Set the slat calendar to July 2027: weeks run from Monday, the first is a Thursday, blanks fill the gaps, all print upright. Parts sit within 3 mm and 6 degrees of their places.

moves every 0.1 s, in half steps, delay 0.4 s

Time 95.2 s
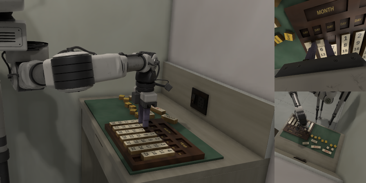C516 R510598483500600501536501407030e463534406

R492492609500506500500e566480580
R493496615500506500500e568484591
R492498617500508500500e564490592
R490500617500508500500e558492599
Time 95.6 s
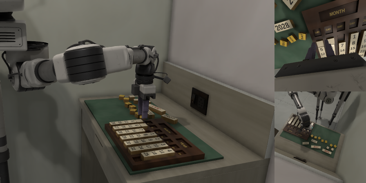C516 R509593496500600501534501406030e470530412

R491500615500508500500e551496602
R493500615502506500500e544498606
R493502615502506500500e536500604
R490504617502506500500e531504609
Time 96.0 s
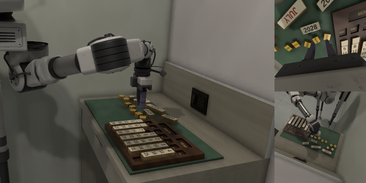C516 R507592520500600500529500404034e484527430

R491506613500508498500e524506606
R492510599500506498500e516510594
R494514581500504500500e510512576
R496518554502504500500
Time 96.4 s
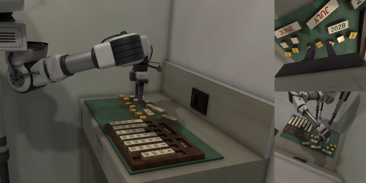C516 R506593544499600500524500403034e493526453

R499518533
R501512515
hold
R500500500
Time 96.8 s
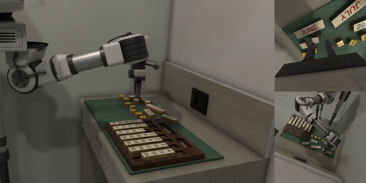C516 R504595564499600500520500402034e497528473

hold
R500502500
R500512500
R500524500
R500528500
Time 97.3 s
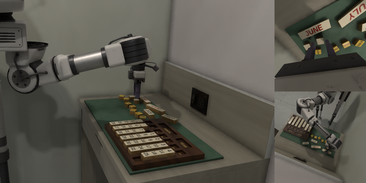C516 R504597566500600501519501402034e498530477

R500524498
R500516498
R500508500500500500483
hold
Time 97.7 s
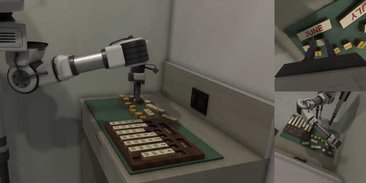C516 R504600567500600501519501402034e498531477

hold
hold
R500496500
R500484500500500500491
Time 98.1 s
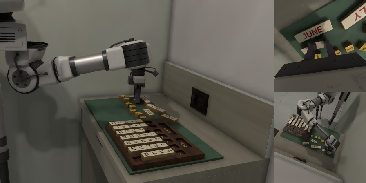C516 R504603566500600501519501402032e498533477

R501470496e495478497
R501462486
R503460470500498500500
R506464444
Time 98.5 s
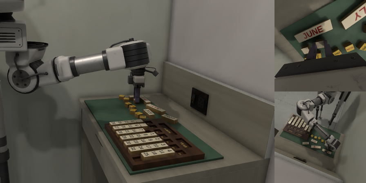C516 R504603566500600501519501402024e498533477

R508470420500496500500
R509478393500494500500e479482399
R513486378498492500500e471484389
R515492370498492502500e464494384
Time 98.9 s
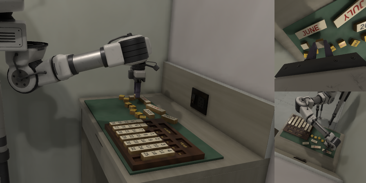C516 R505595562500600501520501402024e497529474

R513496370498492502500e456500384
R513500370500494500500e449504388
R512500372500494500500e442506393
R514500372500494502500e437510398
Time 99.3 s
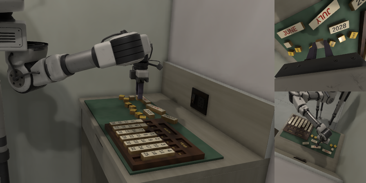C516 R507591539500600501524501403024e493525454

R515502370498492502500e431514405
R515504370498492500500e425514412
R511506375498494500500e424516419
R510508390500494500500e432518436
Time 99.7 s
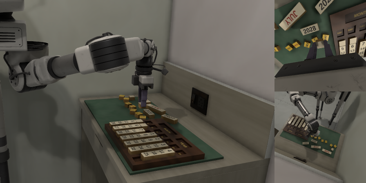C516 R509590512500600501529501404024e483526429

R508510410e445516453
R508514438498496500500
R504516464
R502510484
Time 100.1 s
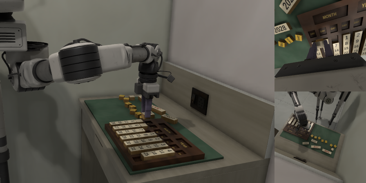C516 R512591488500600501533501406024e467529410

hold
hold
hold
R500504500
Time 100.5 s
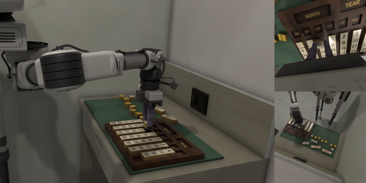C516 R513594474500600501536500407024e458532403

R500508500
R500512500
R502512502
R502512502
R500512500
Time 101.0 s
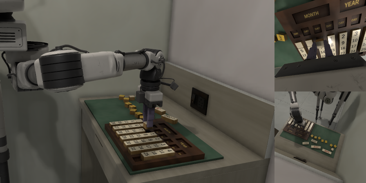C516 R513594474500600500536500407024e458533402

R500512500
R500512500
R500512500
R500512500
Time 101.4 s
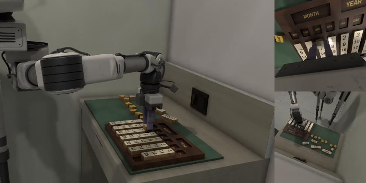C516 R513597474500600500536500407024e459534402

hold
hold
R500500500
hold
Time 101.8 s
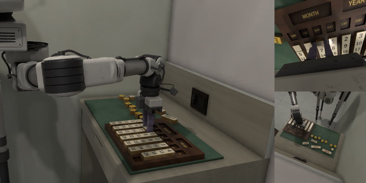C516 R513599474500600500536500407024e459535402

R500500500500500500510
R500500500500500500506
hold
hold
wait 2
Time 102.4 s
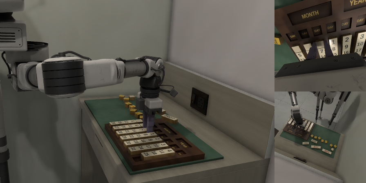C516 R513600474500600500536500407024e459536402

hold
R500492500
R500480500
R498474508e499480504
R498476520
